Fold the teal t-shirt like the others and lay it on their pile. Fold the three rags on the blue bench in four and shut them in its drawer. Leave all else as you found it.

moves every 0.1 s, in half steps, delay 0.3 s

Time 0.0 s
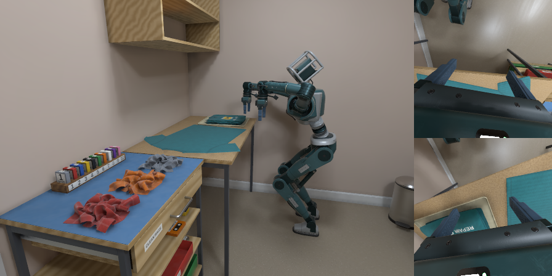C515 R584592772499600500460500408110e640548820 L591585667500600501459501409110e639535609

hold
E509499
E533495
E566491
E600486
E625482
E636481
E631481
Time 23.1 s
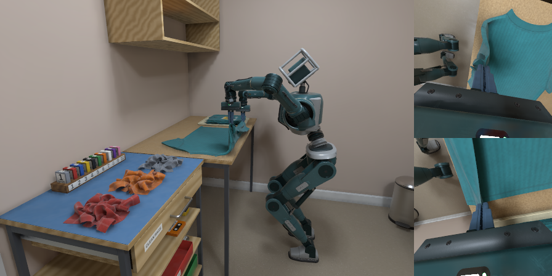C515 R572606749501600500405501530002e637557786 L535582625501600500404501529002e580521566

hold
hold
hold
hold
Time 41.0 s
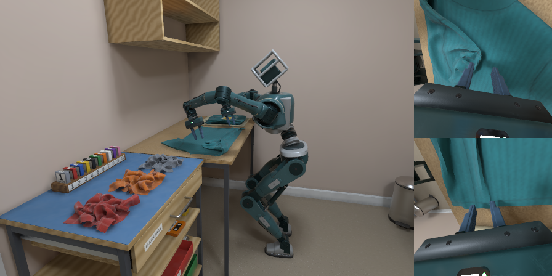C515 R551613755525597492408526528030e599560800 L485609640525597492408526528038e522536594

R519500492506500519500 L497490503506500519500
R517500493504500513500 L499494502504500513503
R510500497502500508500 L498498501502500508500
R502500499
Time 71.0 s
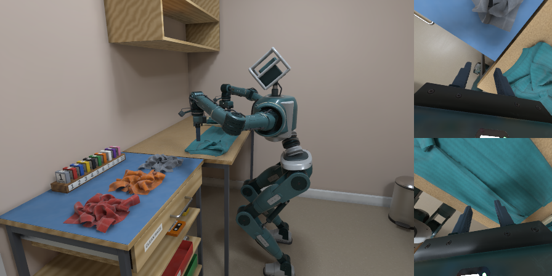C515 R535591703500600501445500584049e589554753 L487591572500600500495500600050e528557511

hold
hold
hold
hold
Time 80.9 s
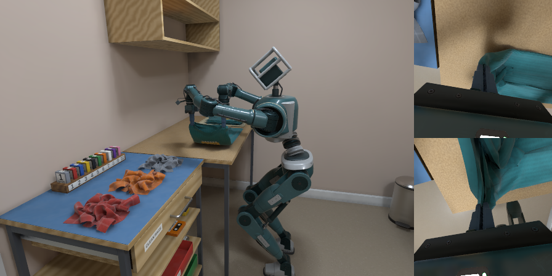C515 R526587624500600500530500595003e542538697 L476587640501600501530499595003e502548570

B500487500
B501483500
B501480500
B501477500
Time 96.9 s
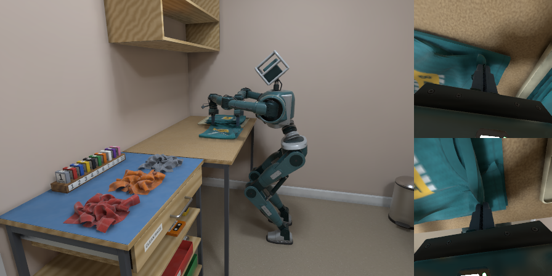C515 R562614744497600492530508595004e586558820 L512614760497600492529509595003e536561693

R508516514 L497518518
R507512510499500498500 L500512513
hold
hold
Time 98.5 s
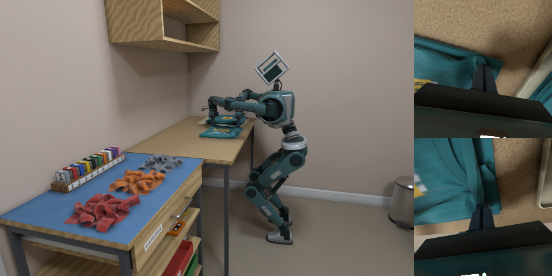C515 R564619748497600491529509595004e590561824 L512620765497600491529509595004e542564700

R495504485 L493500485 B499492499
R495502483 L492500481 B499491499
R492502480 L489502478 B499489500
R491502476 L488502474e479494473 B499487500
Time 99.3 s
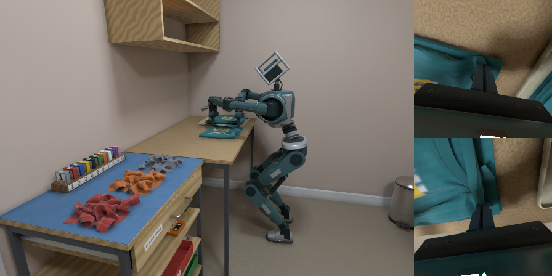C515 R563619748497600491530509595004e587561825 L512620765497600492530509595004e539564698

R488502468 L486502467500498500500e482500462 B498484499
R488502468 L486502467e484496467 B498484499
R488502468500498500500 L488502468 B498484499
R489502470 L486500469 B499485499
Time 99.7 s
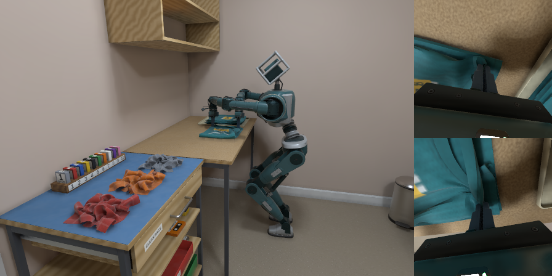C515 R563619748497600491530509595004e584561825 L512620765497600491530509595004e537563698

R489502472 L487500471 B499485499
R492502473 L490500474 B499487499
R493502477 L491502478 B499488499
R493502479 L492500480 B499490499
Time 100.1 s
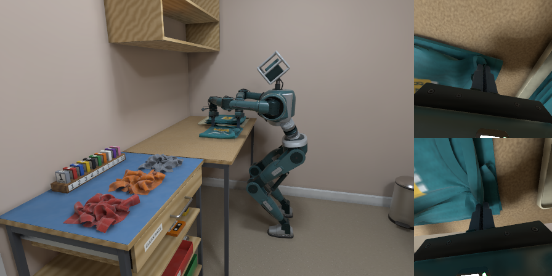C515 R563619748497600491529510595004e582560826 L512620765497600491529509595004e536562698

R495502483501500497500 L493502483 B499492499
R496502489 L494500487 B500494500
R498502492 L495500491 B500495500
R499502496
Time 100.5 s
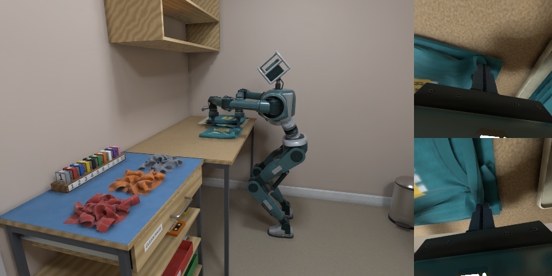C515 R564619748497600491529510595004e581560826 L512620765497600491530509595004e536562698

R501502497 L499502498
hold
hold
hold
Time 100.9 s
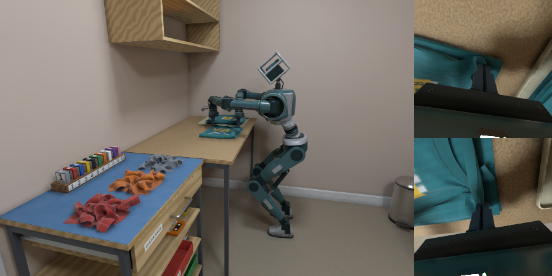C515 R563619748497600491529509595004e580560827 L512620766497600491530509595004e537562698

R500500500500500500500 L500500500
R500500500500500500510 L500500500500500500510
R501500502500500500504 L501500502500500500504
R503500503499500498511 L500500506500500500511
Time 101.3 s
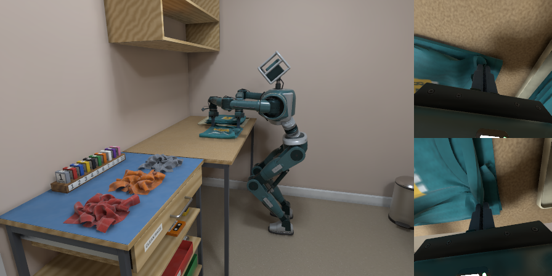C515 R564619748497600491529509595004e580560826 L512620765497600491530509595004e536562698

R504498507 L502498508
R505498511500500500519 L505496511500500500526
R505496517 L507496517
R507494521500500500520 L509494522500500500521
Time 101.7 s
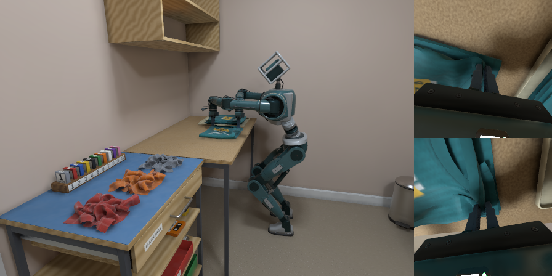C515 R564619748497600491529510595017e580560827 L512619766497600491530509595012e537562698

R504492520 L510492520
R502488514500500500513 L511488513500500500512
R499478509 L508478504
R497472503500500500504 L506468498500500500504
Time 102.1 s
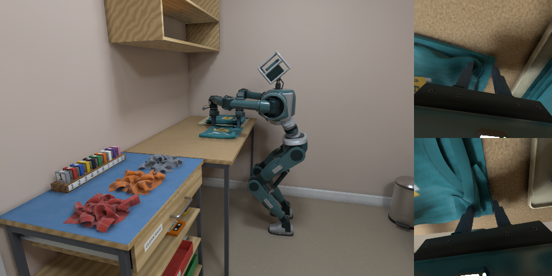C515 R565618752497600491529510595046e583560830 L514618770498600491530509595046e538562701

R495472497 L505468494
R496476495 L502476493
R497486497 L500486494
hold
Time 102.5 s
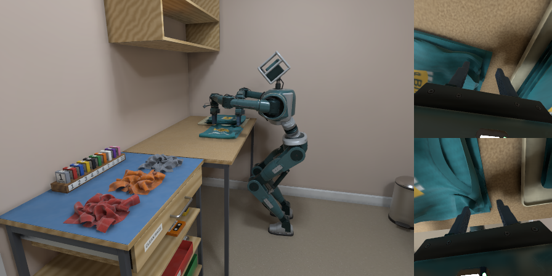C515 R565614754497600491529510595058e584558832 L515614771497600491530509595058e538560702

R500500500 L500500500
hold
hold
hold
hold
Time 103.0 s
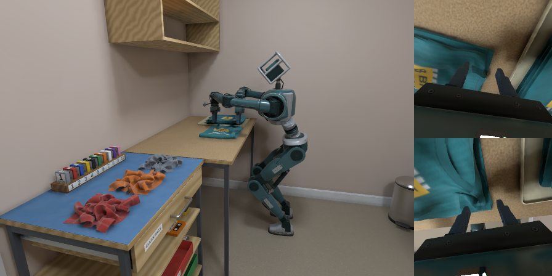C515 R564611753497600491529510595058e584556831 L516611769498600491530509595058e538558701

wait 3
R500494500 L500494500
R500482500e500480500 L500482500e500478500
R500466500e500462500 L500466500e500460500
R500454500e500452500 L500454500e500450500
R500448500e500450500 L500446500e500450500
R500442500e500446500 L500440500e500448500
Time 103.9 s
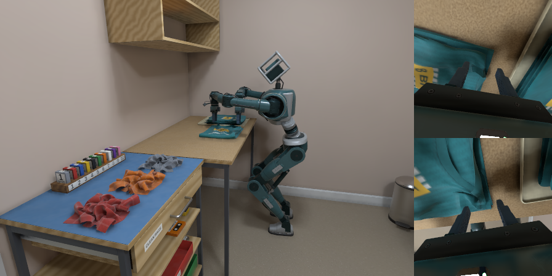C515 R564610753497600491529510595058e584555831 L516610769498600491530509595058e538557701

R500448500e500450500 L500448500e500450500
R500454500e499454498 L500454500e500452500
R500454500e499454498 L500454500e500454500
R500454500e500454500 L500454500e500454500
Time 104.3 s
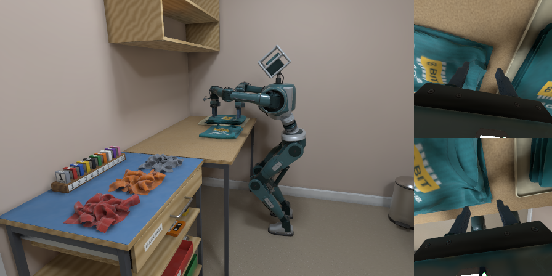C515 R564598753497600491529510595058e584544831 L516598769498600491530509595058e538546701

R500454500e500454500 L500456500e500456500
R500458500e500456500 L500460500e499456498
R500466500e498460501 L500466500e499460498
R500482500e498474501 L500480500e501474497
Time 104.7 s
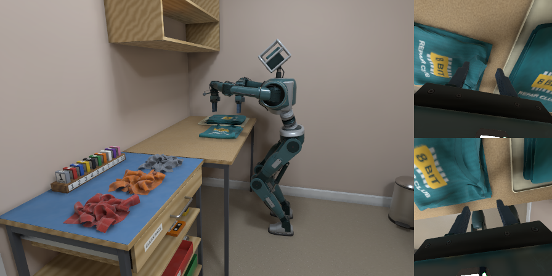C515 R564589753497600491529510595058e584534831 L516589770498600491530509595058e538536701

R500494500e500490500
hold
hold
hold
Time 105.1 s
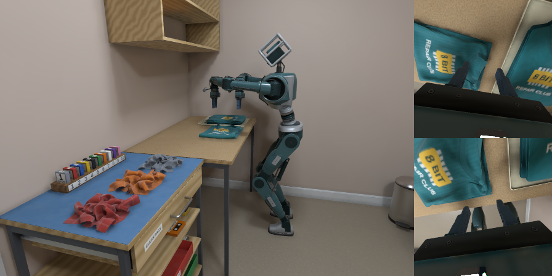C515 R564581753497600491529510595058e584526831 L516581770497600491530509595058e538528701

hold
B500501500
B499505500
B498511500
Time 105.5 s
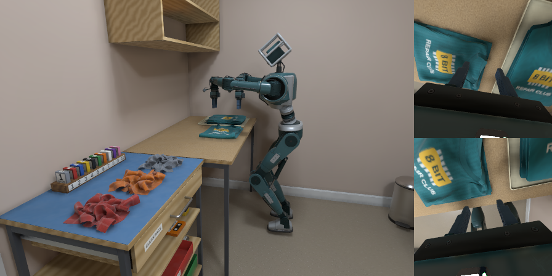C515 R565581753497600491529510595058e584526831 L516581770498600491530509595058e538528701

B498517500
B497523500
B496527500
B495531500
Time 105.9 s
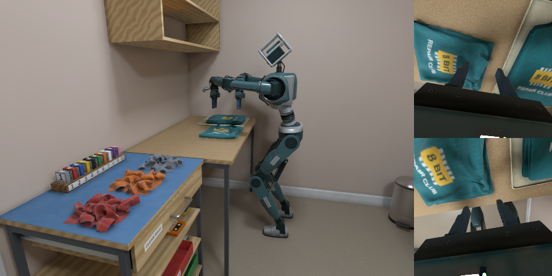C515 R564581750497600491529510595058e584526829 L515581767498600491530509595058e538528699

B495534500
B495536500
B495536501
B495536501
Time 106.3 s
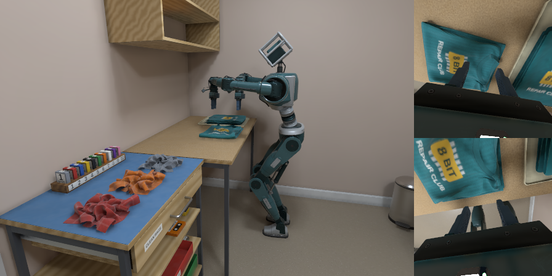C515 R562581740497600491529510595058e582526818 L514581757498600491530509595058e536528689

B495535500
B495533500
B496529500
B496525500
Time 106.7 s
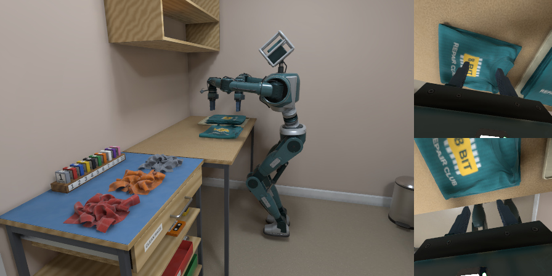C515 R560581725497600491529510595058e579526803 L511581741498600491529509595058e534528673

B497520500
B498514500
B499508500
hold
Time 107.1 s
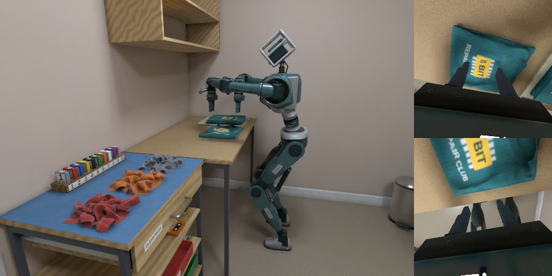C515 R558581711497600491529510595058e577526790 L509581727498600491529509595058e531528661

hold
hold
hold
hold
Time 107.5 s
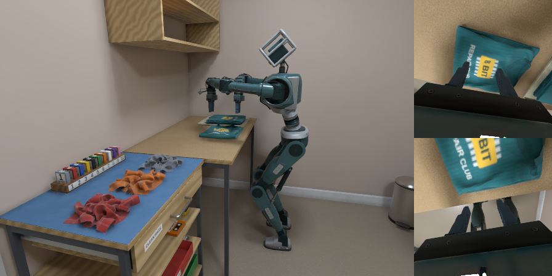C515 R557581708497600491529510595058e576526786 L508581724498600491529509595058e531528656

R495510491502500499500 L497510490502500499500
R488522481504500499500 L492522480504500499500
R477536467506500498500 L483536466506500498500
R472546458508500498500 L479544454508500498500
R468554451510500497500 L475554447510500497500
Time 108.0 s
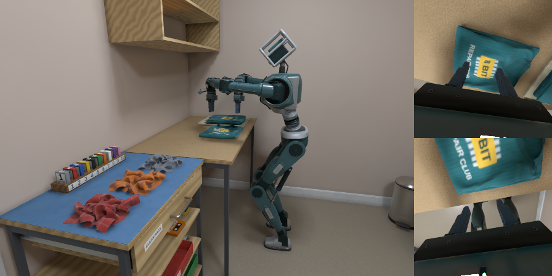C515 R557581708497600491529509595058e576526785 L508581724498600492530509595058e530528656

R464560446511500496500 L474558443511500496500
R464562444511500496500 L473562441511500496500
R464562446510500497500 L473560441510500497500e496530434
R468556451508500500500 L476556444510500497500e499524442
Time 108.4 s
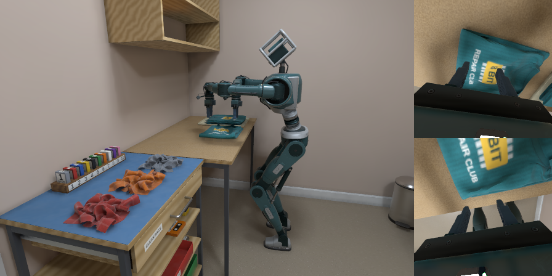C515 R551590699499600497529503596058e569530774 L504590715499600497530503595058e527534644

R472550456508500500500 L479548452510500497500
R477538465506500498500 L484538461508500498500
R483526474504502499500 L487526473
R492514488 L494514487
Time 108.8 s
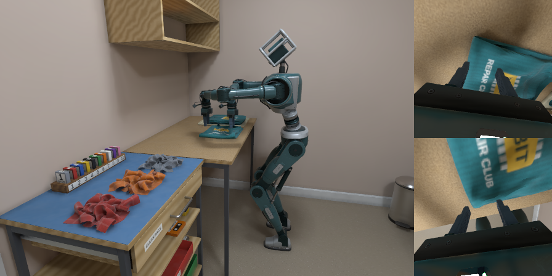C515 R544603688502600505529495595058e562536757 L498603703502600505530495595058e526541630

hold
R498500501 L500500500
L500500500
R500502500 L500502500502500499500
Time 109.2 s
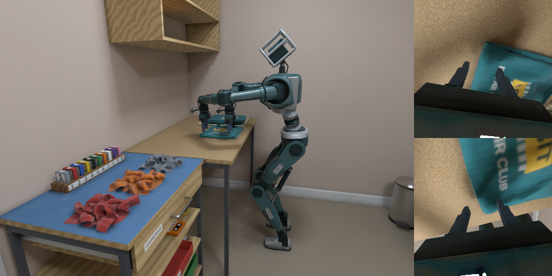C515 R540609682503600508530491595058e561540748 L496609697503600508530491595058e527544624

R500512500502500499500 L501514502
R501524502504498499500 L501526504502500499500
R501530502504498499500 L502534506504500499500
R501532504 L502534506
